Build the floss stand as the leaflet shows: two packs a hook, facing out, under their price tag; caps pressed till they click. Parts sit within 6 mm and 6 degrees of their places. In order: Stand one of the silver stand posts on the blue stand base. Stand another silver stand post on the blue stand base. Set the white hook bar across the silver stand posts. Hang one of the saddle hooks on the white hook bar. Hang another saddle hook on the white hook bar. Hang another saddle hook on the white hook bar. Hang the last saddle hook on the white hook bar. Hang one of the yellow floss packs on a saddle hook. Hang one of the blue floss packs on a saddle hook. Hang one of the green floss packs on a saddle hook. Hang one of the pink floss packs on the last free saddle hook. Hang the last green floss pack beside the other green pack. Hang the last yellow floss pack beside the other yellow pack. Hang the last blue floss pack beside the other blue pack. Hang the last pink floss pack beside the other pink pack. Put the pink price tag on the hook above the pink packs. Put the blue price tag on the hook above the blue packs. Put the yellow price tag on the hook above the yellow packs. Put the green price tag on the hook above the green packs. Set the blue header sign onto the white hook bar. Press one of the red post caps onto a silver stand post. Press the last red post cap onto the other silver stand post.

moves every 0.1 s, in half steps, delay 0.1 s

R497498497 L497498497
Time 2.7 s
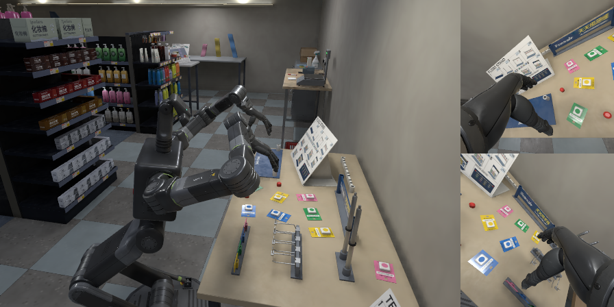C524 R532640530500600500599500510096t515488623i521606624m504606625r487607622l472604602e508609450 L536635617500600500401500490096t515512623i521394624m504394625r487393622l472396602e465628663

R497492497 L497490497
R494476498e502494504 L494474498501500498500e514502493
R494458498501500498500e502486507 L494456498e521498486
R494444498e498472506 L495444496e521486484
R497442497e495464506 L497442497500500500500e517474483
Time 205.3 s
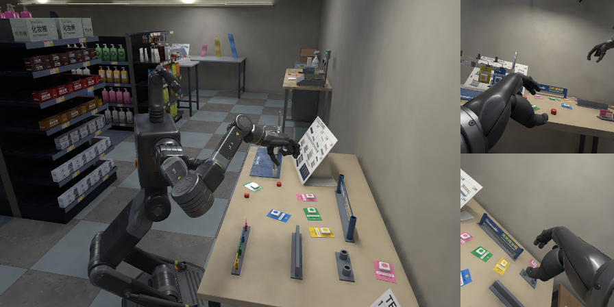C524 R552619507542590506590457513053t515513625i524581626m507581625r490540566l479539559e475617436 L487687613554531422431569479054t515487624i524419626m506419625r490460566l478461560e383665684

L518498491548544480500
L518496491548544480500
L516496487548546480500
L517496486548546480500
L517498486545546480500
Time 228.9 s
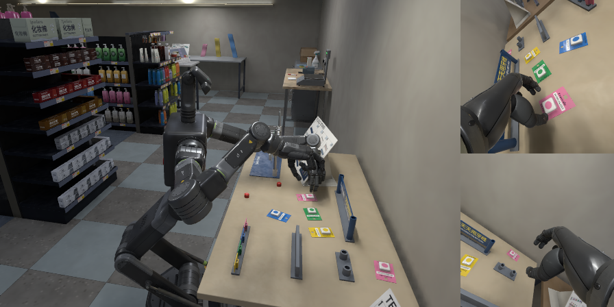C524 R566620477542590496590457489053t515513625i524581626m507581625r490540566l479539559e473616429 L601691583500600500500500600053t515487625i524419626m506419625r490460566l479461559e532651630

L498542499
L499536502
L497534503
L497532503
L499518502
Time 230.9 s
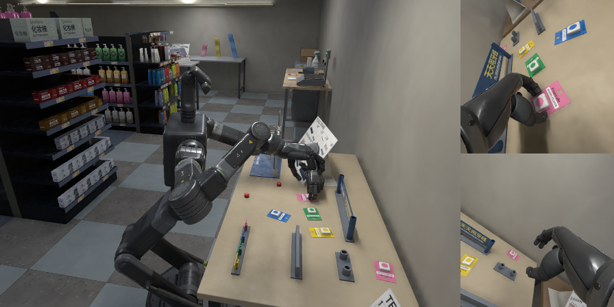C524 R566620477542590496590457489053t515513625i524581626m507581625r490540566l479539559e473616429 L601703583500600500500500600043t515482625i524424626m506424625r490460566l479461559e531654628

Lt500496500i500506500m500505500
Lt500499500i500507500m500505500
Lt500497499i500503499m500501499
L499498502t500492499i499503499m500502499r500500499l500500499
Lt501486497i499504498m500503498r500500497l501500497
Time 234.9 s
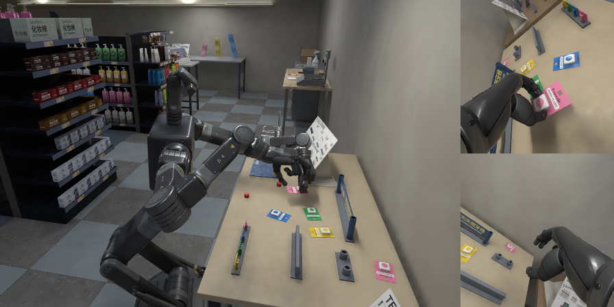C524 R553620468542591496590457489053t515513625i524581626m507581625r490540566l479539559e460616420 L585687574500600498498502600035t516480624i524430625m506430625r490457556l478458551e519651623

L400476524479480504500
L387474524476478504500
L376472525472474503500
L368468529471472504500
L363468532467470506500
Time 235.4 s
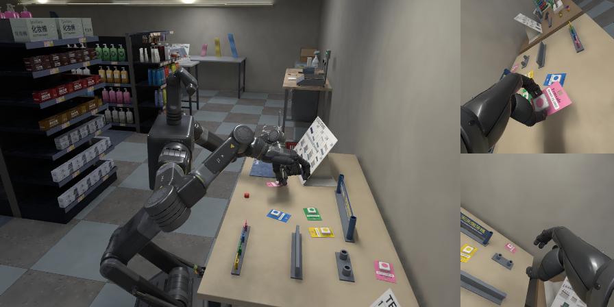C524 R553620468542590496590457489053t515513625i524581626m507581625r490540566l479539559e460616420 L558680579501598478478521595035t516480624i524430625m506430625r490457556l478458551e500673644

L366470538465470505500
L376474544462466505500
L393478549459464506500e330528560
L412486557455460507500e316522538
L432494564452456508500
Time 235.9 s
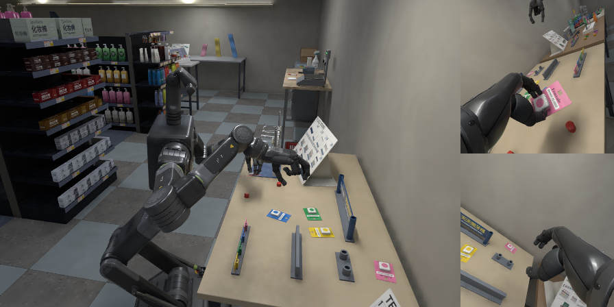C524 R552619468543590496590457489053t515513625i524581626m507581625r490540566l479539559e459617420 L528673588510586450452548573035t516480624i524430625m506430625r490457556l478458551e462685662

L456500567450454508500e320516480
L470504568449454505500
L477506569451452506500
L481508567451452506500
L480508566451452506500
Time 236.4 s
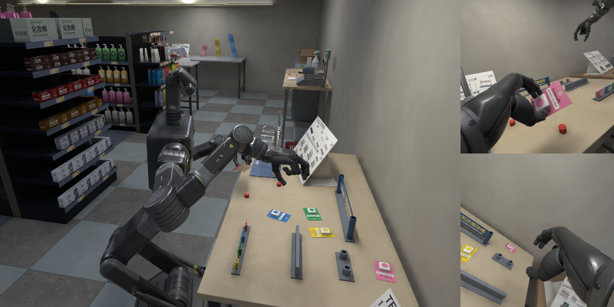C524 R552619468543590496590457489053t515513625i524581626m507581625r490540566l479539559e459617420 L518672604532560426429566523035t516480624i524430625m506430625r490457556l478458551e420690654

L480508566449452505500
L478508565448450507500e419494387
L480508566449452505500e425478415
L483508571451452506500e433466446
L490512582451452506500e451470455
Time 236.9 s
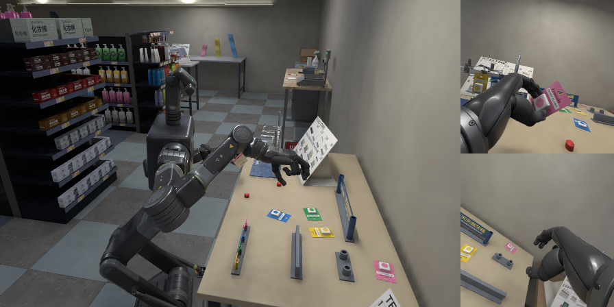C524 R552619468543590496590457489053t515513625i524581626m507581625r490540566l479539559e460617420 L514672620562528426429560464035t516480624i524430625m506430625r490457556l478458551e397689628

L503516601451454506500e480492461
L519520616455456505500e508510478
L532522625461460504500
L543524628465466505500
L548524627469470503500
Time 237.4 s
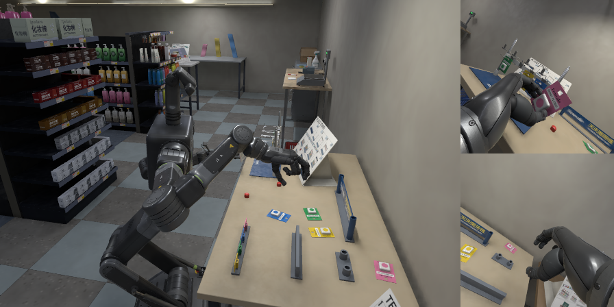C524 R552619468543590496590457489053t515513625i524581626m507581625r490540566l479539559e460616420 L517676647585506448449535421035t516480624i524430625m506430625r490457556l478458551e393688622

L551522627472472503500
L552522626473474504500
L554522624473474504500
L555522625473472504500
L555524622475474503500
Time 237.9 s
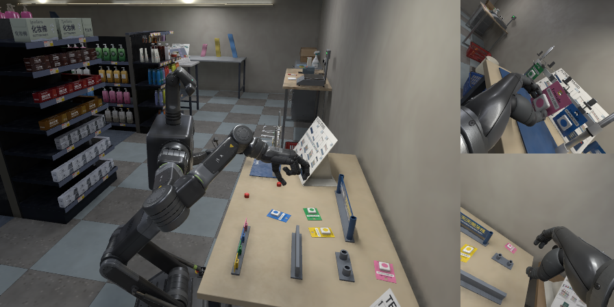C524 R552619468543590495590457489053t515513625i524581626m507581625r490540566l479539559e460616420 L530681680595498468469512406035t516480624i524430625m506430625r490457556l478458551e405691639

L549528607482480503500
L541534585487484503500
L526524550
L512512520
hold
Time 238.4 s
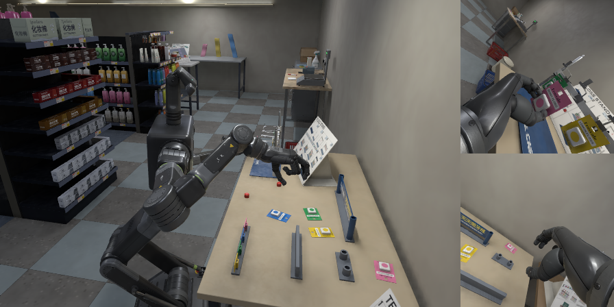C524 R552619469543590495590457489053t515513625i524581626m507581625r490540566l479539559e459617420 L539688701598496481481500402035t516480624i524430625m506430625r490457556l478458551e419692650

hold
hold
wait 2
L504502498
L506502499t500488498i499506499
L506502499
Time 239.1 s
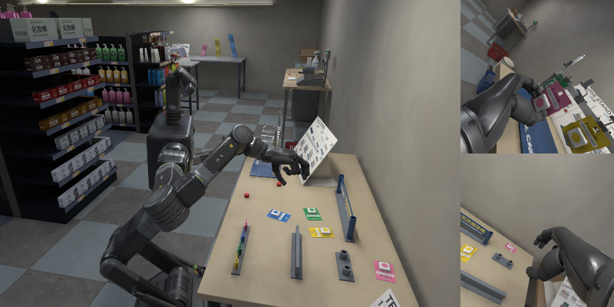C524 R552619469543590495590457489053t515513625i524581626m507581625r490540566l479539559e459617420 L539688701598496482482500402035t516480624i524430625m506430625r490457556l478458551e419692651

hold
hold
hold
L511486499
L522474495
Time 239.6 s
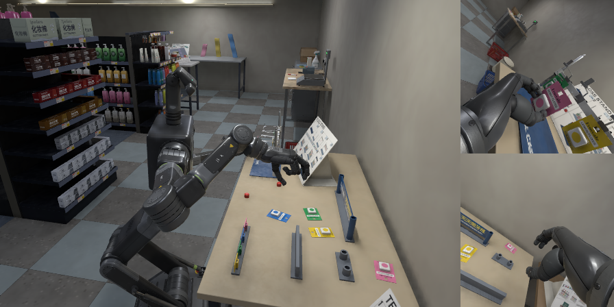C524 R552619468543590495590457489053t515513625i524581626m507581625r490540566l479539559e459617420 L540688701598496482482500402035t515480624i524430625m506429625r490457556l478458551e420692651

L529466496498500499500
L529472496
L527482496
L525496495
L525504495
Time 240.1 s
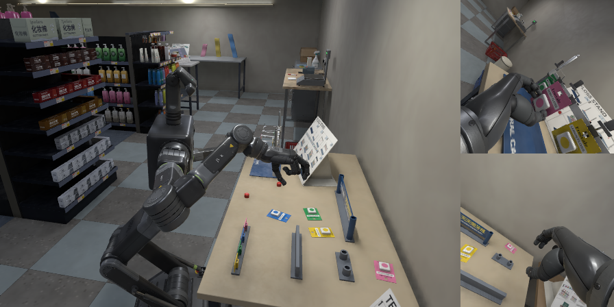C524 R552619469543590495590457489053t515513625i524581626m507581625r490540566l479539559e459617420 L546682700598495482482499402035t515480624i524430625m506429625r490457556l478458551e422687659

L525506495
L527504496e524508499
L529504496e526506500
L533500494e529504503
L536498494e531502507
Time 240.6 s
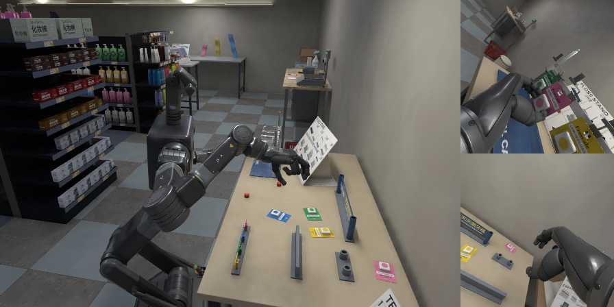C524 R552619469543590495590457489053t515513625i524581626m507581625r490540566l479539559e460617420 L553683699598495482482499402035t515480624i524430625m506429625r490457556l478458551e428689659

L539498493e532500508
L539498493499500502500e533500507
L533498494e530500501
L528502494e524502499
L517502495e516502500
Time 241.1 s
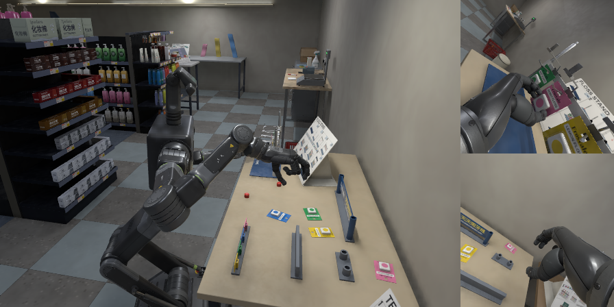C524 R552619469543590495590457489053t515513625i524581626m507581625r490540566l479539559e459617420 L562683697598496482482499402035t515480624i524430625m506429625r490457556l478458551e436690660

L507502498e506502499
hold
hold
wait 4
L499498502
hold
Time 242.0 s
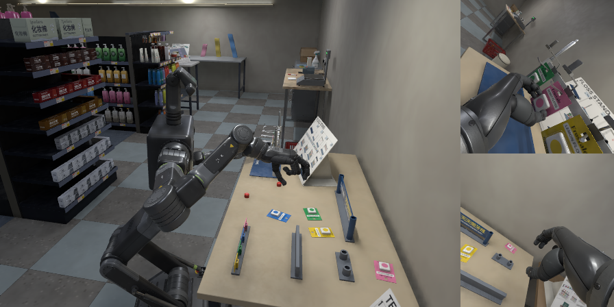C524 R552619469543590495590457489053t515513625i524581626m507581625r490540566l479539559e459617420 L563683697598496482482499402035t515480624i524430625m506429625r490457556l478458551e438690659

hold
hold
Lt501494499i500503499m500503499
Lt501500500i500501500m500501500
Lt500501500i500499500m500499500
Lt500501500i500498500m500498500
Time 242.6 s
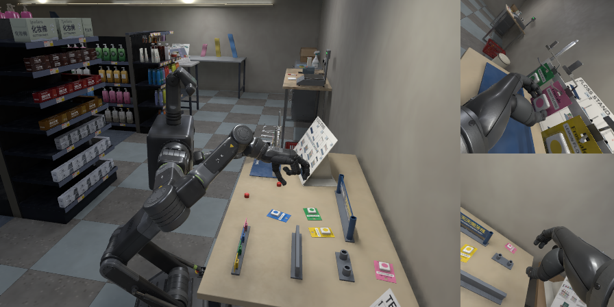C524 R552619469543590495590457489053t515513625i524581626m507581625r490540566l479539559e460617420 L563683697598496482482499402036t516481624i524429625m506429625r490457556l478458551e438690660

Lt500501500i500497500m500497500
Lt500502500i500497500m500497500
Lt500507500i500492500m500492500r500501504l500501503
Lt500505500
Lr500502507l501502506
